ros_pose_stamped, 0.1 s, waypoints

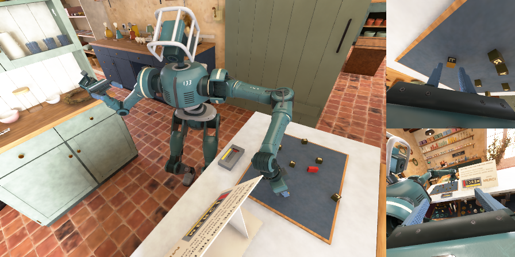R 277 -296 1145, 22 97 -7, 97 -23 -4, 110. L 440 546 857, -18 46 -87, -93 -36 1, 38. Base. Camera 889 390 1516, -71 -31 -64, -31 94 -11
right_pose: {position: {x: 0.2772, y: -0.2959, z: 1.1447}, orientation: {x: -0.581, y: -0.444, z: -0.525, w: 0.435}}
right_gripper: {position: 0.1100}
left_pose: {position: {x: 0.4402, y: 0.5456, z: 0.8575}, orientation: {x: -0.796, y: 0.550, z: 0.211, w: 0.142}}
left_gripper: {position: 0.0383}
base: {forward: 0.0000, left: 0.0000, turn_left: 0.000}

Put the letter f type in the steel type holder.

right_pose: {position: {x: 0.2771, y: -0.2958, z: 1.1447}, orientation: {x: -0.581, y: -0.444, z: -0.525, w: 0.435}}
left_pose: {position: {x: 0.4395, y: 0.5450, z: 0.8426}, orientation: {x: -0.796, y: 0.550, z: 0.211, w: 0.142}}
